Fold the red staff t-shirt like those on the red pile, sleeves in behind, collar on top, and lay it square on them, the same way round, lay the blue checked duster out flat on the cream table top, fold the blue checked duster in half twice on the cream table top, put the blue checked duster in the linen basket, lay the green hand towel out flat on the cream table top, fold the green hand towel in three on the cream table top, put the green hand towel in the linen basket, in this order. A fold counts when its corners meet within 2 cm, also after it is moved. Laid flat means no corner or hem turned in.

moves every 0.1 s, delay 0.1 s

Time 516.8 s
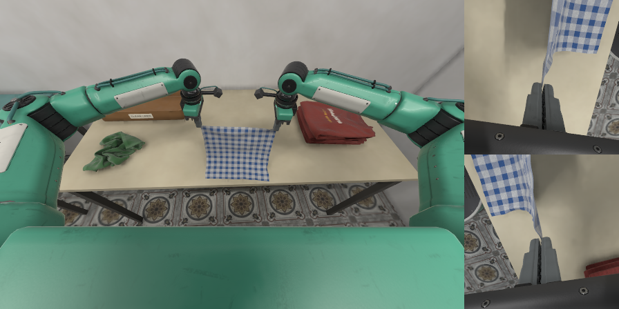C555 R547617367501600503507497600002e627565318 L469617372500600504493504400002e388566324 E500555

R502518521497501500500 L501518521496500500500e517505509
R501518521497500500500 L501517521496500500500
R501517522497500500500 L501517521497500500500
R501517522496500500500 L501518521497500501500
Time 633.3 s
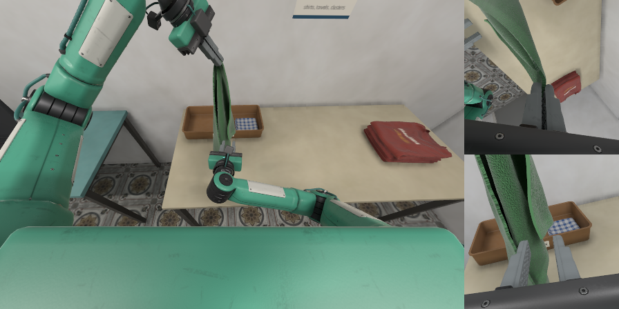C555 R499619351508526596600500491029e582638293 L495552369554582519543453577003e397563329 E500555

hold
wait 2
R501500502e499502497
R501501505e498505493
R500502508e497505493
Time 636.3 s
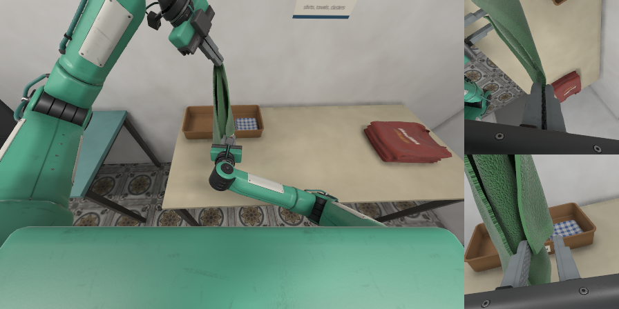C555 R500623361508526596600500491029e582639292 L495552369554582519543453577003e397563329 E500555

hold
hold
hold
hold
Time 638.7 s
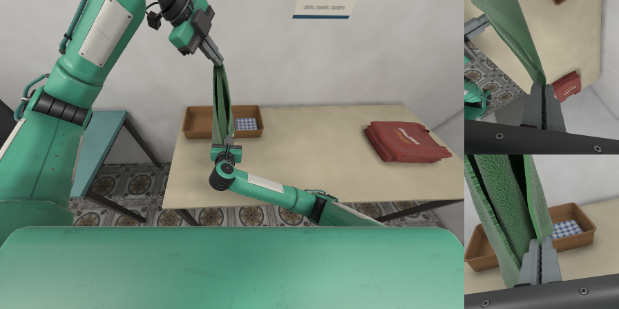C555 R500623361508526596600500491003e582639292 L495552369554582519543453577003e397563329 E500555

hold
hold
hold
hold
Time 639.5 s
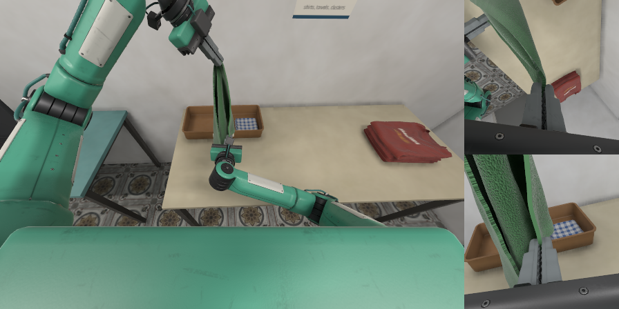C555 R500623361508526596600500491003e582639292 L495552369554582519543453577003e397563329 E500555

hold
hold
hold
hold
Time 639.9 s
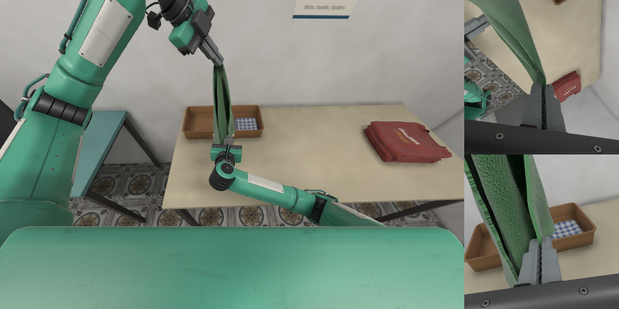C555 R500623361508526596600500491003e582639292 L495552369554582519543453577003e397563329 E500555

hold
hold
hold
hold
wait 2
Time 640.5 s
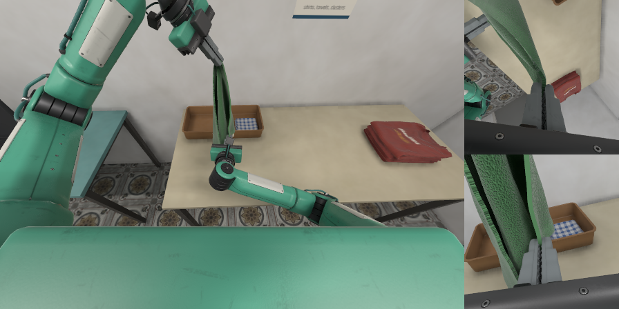C555 R500623361508526596600500491003e582639292 L495552369554582519543453577003e397563329 E500555

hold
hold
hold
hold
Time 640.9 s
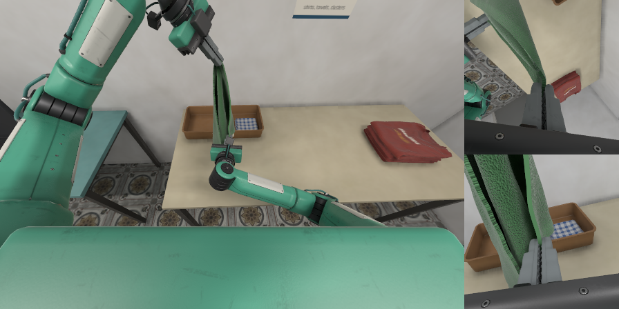C555 R500623361508526596600500491003e582639292 L495552369554582519543453577003e397563329 E500555

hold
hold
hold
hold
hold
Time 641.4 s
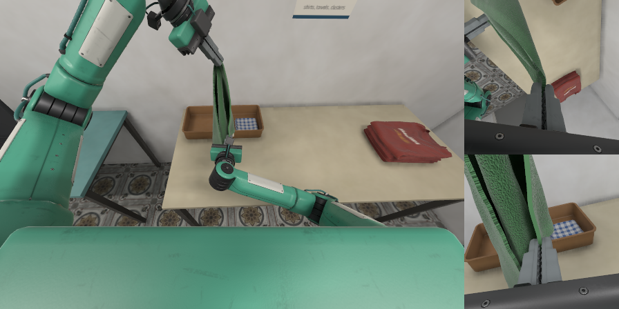C555 R500623361508526596600500491003e582639292 L495552369554582519543453577003e397563329 E500555

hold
R504497499501496500500
R508495498501492500500
R513493498502488500500 L501500498
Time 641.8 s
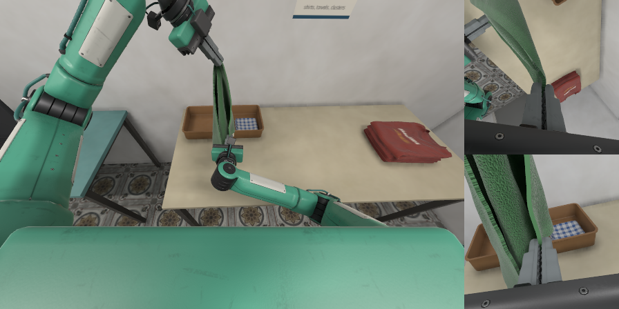C555 R501622361505525597600500495003e584638292 L495552369554582519543453577003e398563329 E500555

R515491498502486501500 L501500498500500499500
R516490497502484501500 L501500498
R515490497502484500500 L501500499
R515491497503484500500 L501500499
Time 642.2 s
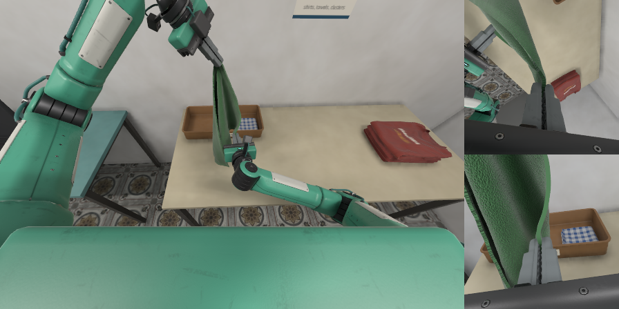C555 R507619361484523596599501516003e601634291 L495553369555581519543453577003e397564329 E500555

R515491497503484501500
R515490496503484501500 L500500498501500499500
R515490496503484500500 L500501498
R514490497503484500500 L499501498
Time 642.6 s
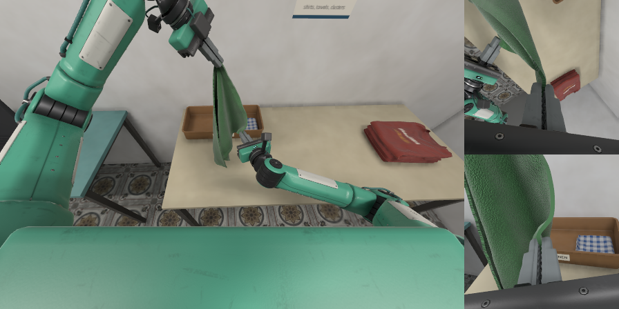C555 R513615360462518591592500539003e620623288 L495553369555581520543452576003e396564328 E500555

R513489498504484500500 L498501499
R513488499505485500500 L498501499
R513489499506485500500e529468492 L498501499
R512488499507485500500e527467494 L497501498500500499500
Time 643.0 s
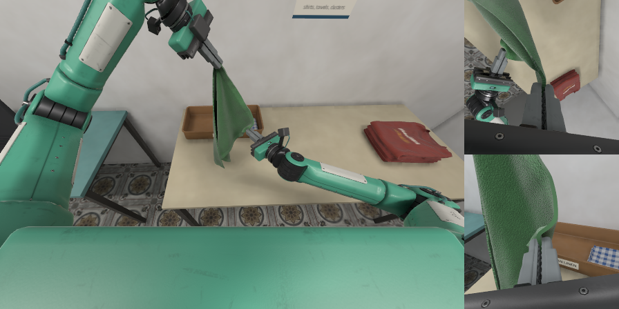C555 R519611360442513581581497558003e636610284 L494554369555581520543452576003e396565328 E500555

R512488499506485500500e523469494 L497501498
R511489499506485500500e518475492 L497501499
R512489499506485500500e514483489 L497501499
R512488498506485500500e509494486 L497501498
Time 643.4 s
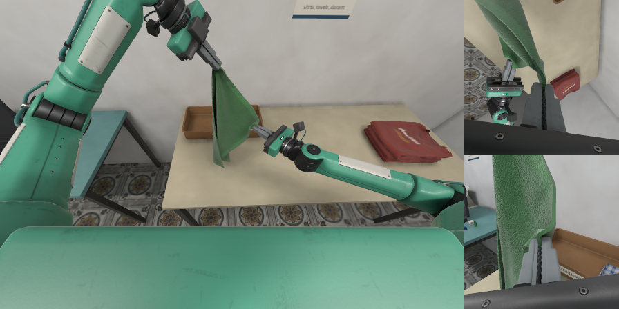C555 R524606360426506567566491574003e647597280 L493555369556580520543452576003e395566327 E500555

R512489497506485500500 L497501498501500499500
R511489498507486498500 L496501499
R509489499507487496500e499509493 L495502500500499499500
R507488501507491493500 L493501501
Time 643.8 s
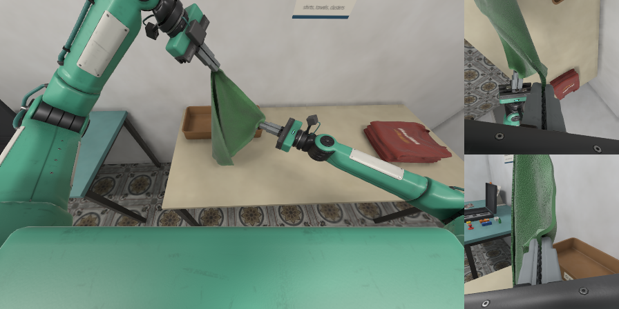C555 R530601360414501550549482585003e650597274 L492556369557580520542451576003e393567327 E500555

R505488503508495489500 L492502502
R504486504509497487500 L491501502500500498500
R504486503509497487500 L490501502
R505487503509498487500 L489501501499499498500
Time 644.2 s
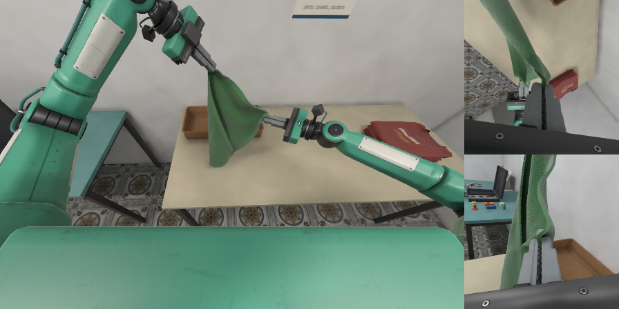C555 R532596361411510544538465586003e652589276 L489557371558579520541450577003e391569325 E500555

R505487503509498486500 L490502501
R505486504509497486500 L491502502
R505486504509497487500e502473509 L491502502500500499500
R505487504509497487500 L490502502500499498500
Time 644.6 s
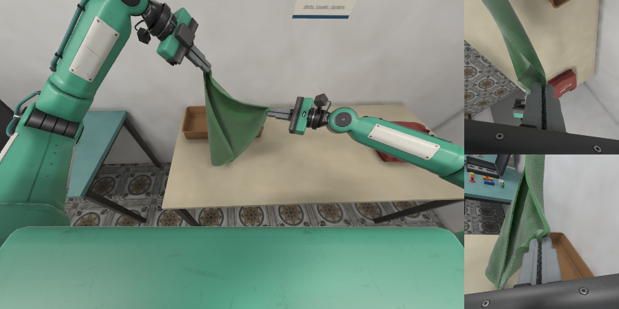C555 R535591364412522542526447581003e655575280 L485558372559578520540450577003e389570323 E500555

R505486504509498487500 L490502502
R504487504508498487500 L491501502499500499500
R504487504508498486500 L491501502499500498500
R503486505508499486500 L491502503499499498500
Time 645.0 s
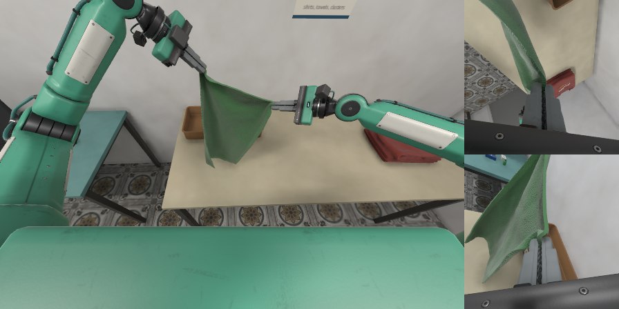C555 R537586366416533543512434574003e656566282 L482559374561577519538450578003e386572321 E500555

R502486506506500486500 L492502502499499498500
R502486507505502486500 L493502502499499498500
R502485508505504485500 L493503502499499497500
R502485508505505485500 L493503502499499497500
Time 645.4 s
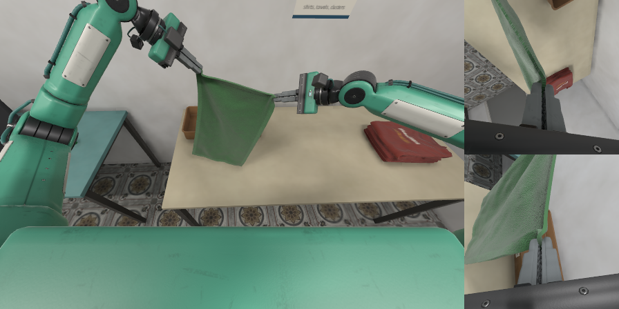C555 R539580369425546548498426568003e654560285 L479561375563575519536450579003e384574320 E500555

R501485508504505485500e491483516 L493502502500499497500
R502485508504505485500e491483516 L493502502500499497500
R502485508504505485500e488483518 L493503502499499497500
R502485508504505486500 L494503502498499497500
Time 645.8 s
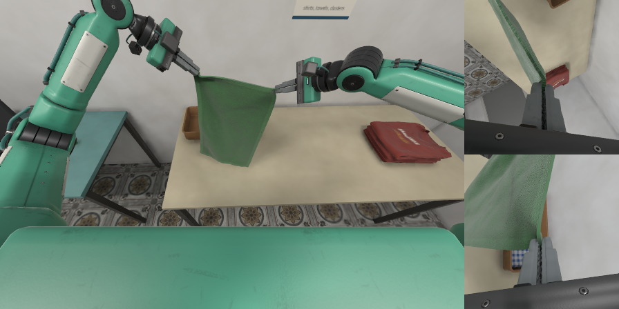C555 R540575373441558556486424563003e651553291 L476563377566573519532450580003e382576317 E500555

R502484508504505486500 L495502502499499497500
R501487506502507488500 L495502502499499497500
R501489504501511491500 L495502501498499497500
R500491503499513494500 L495501500497499497500
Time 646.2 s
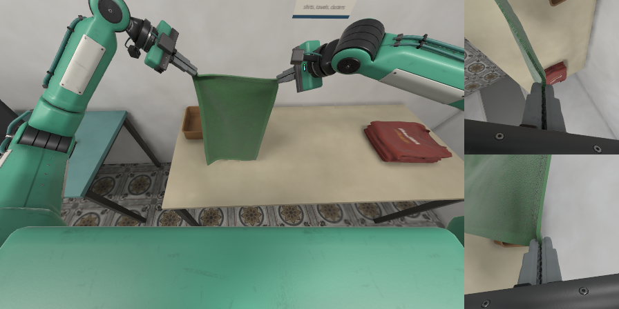C555 R540569377458565563477425562003e646546298 L474564378569570518529450582003e381579316 E500555

R500492503498514495500 L496501500497499497500
R500493502498514496500 L497501501498499498500
R500494501498514496500 L498501501498499498500
R500495501499511497500 L498500500498499498500
